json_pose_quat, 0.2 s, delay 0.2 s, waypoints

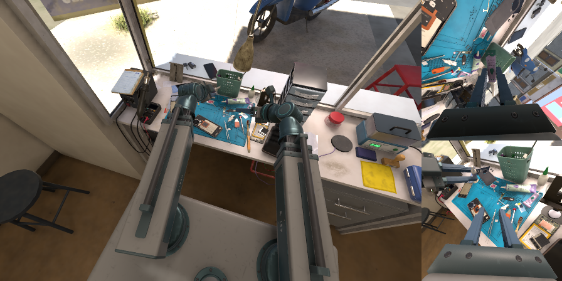R 576 52 169, 45 65 -61, 56 -74 -38, 33. L 649 213 166, 78 -11 -62, 54 61 57, 20. Camera 27 21 762, 51 16 -84, 31 -95 0
{"right": {"position": [0.576, 0.052, 0.169], "rotation": [0.296, -0.871, -0.211, -0.330], "gripper": 0.033}, "left": {"position": [0.649, 0.213, 0.166], "rotation": [0.411, 0.415, 0.799, 0.146], "gripper": 0.020}}

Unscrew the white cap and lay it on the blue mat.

{"right": {"position": [0.578, 0.149, 0.184], "rotation": [0.320, -0.862, -0.203, -0.335], "gripper": 0.030}, "left": {"position": [0.627, 0.288, 0.166], "rotation": [0.392, 0.533, 0.724, 0.197], "gripper": 0.012}}
